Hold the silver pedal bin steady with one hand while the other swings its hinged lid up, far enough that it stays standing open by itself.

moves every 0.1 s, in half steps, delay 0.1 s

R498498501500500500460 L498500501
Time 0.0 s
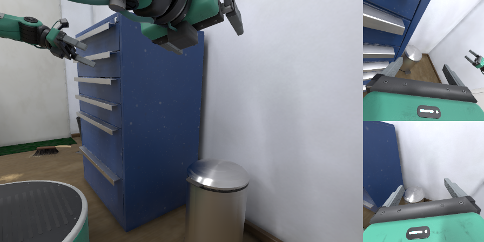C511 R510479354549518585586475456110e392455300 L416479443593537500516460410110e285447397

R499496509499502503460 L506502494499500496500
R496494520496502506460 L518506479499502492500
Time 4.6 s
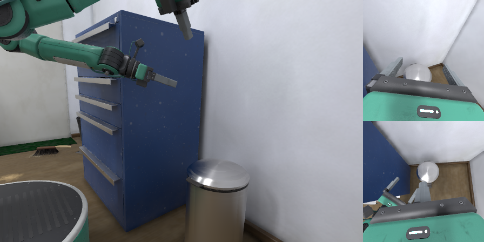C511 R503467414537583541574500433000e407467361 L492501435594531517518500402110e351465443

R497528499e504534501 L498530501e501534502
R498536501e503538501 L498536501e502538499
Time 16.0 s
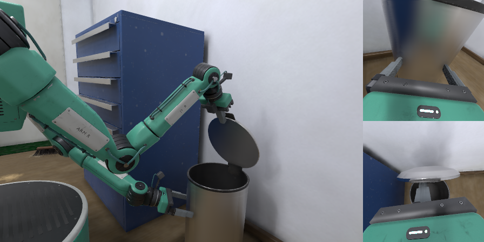C511 R543535450541578547575501433000e453554401 L511622439594531516517500401110e380566457

R563478554504500494500
R555484549505500496500
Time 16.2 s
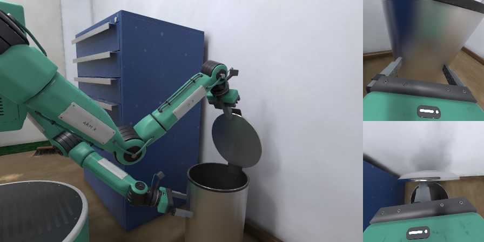C511 R552532457542577548575500434000e459546406 L511622439594531516517500401110e380566457

R545490539505500496500
R534494531
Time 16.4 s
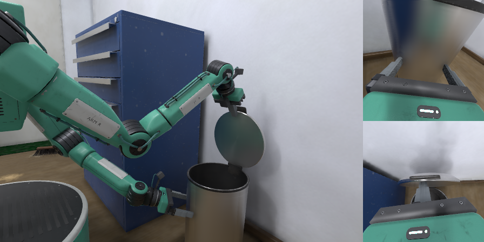C511 R556531461543576549575501434000e461543406 L511622439594531516517500401110e380566457

R524498521503502497500
R515498514
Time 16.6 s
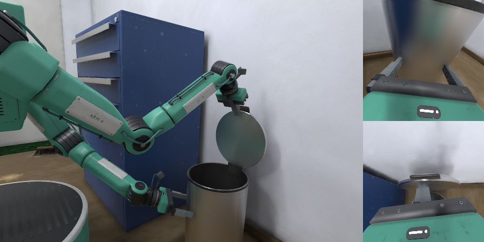C511 R559531464544575550575501434000e463540407 L511622439594531516517500401110e380566457

hold
hold
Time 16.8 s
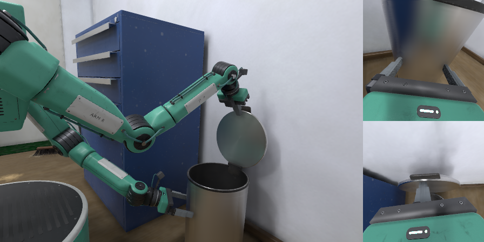C511 R561531465544574550574501433000e464539408 L511622439594531516517500401110e380566457

hold
hold
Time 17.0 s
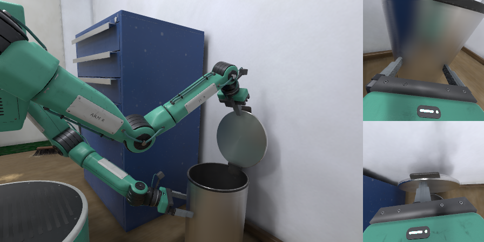C511 R561531465544574550574501433000e464539408 L511622439594531516517500401110e380566457

R478496485500500500540 L482490498
R456494465500500500540e478534486 L460484495
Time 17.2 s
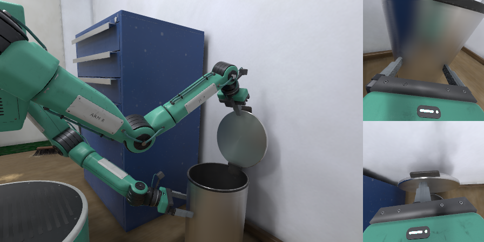C511 R560531465544574550574501433000e464539408 L511622439594531516517500401110e380566457

R437494448499500498540 L439478489500500500500
R425496437499498498540 L428474487e430528537
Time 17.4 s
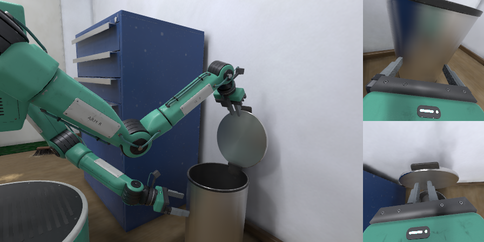C511 R553530458545574550574500433040e459546406 L504619438594531516517500401110e372570461

R417498433500498500540 L424472488e430524537
R420500435499500503540 L426474488e435520531
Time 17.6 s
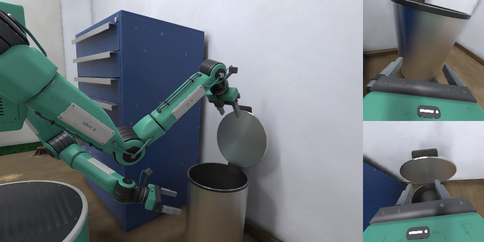C511 R547530453545574550575500433071e457548405 L497617437594531516517500401110e368571464

R435502447498500501530 L441478489e448514520
R453502461 L457484492e464508513
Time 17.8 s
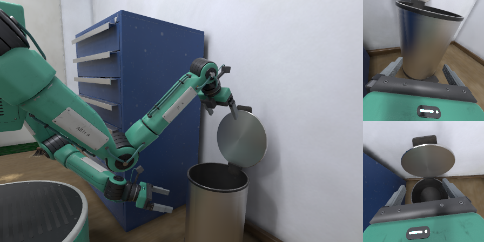C511 R539530446545574550574500433109e452554403 L490615435594531516517500401110e360574467

R474502479 L477490495
hold
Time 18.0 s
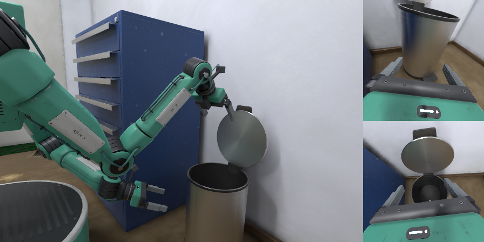C511 R534531442545574550574500433110e448557401 L486613434594531516517500401110e355575469

L500498500
hold
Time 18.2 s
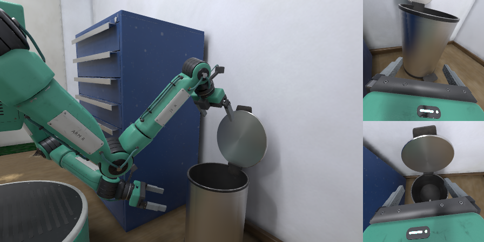C511 R534531442545574550575500433110e448557401 L486613434594531516517500401110e355575469

hold
hold
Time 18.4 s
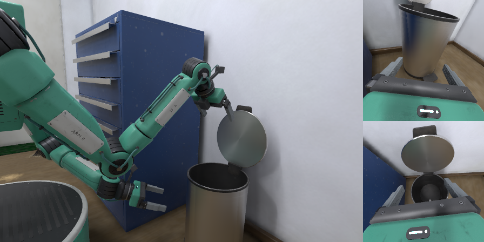C511 R534531442545574550575500433110e448557401 L486613434594531516517500401110e355575469

hold
hold
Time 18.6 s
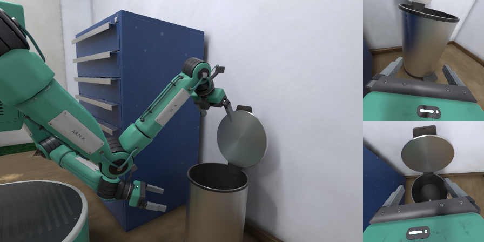C511 R534531442545574550575500433110e448557401 L486613434594531516517500401110e355575469

hold
hold
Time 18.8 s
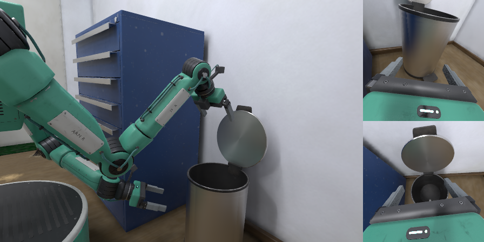C511 R534531442545574550575500433110e448557401 L486613434594531516517500401110e355575469

hold
hold
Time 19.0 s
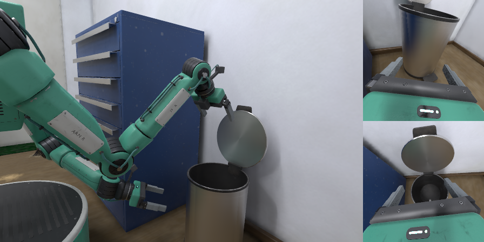C511 R534531442545574550575500433110e448557401 L486613434594531516517500401110e355575469

done
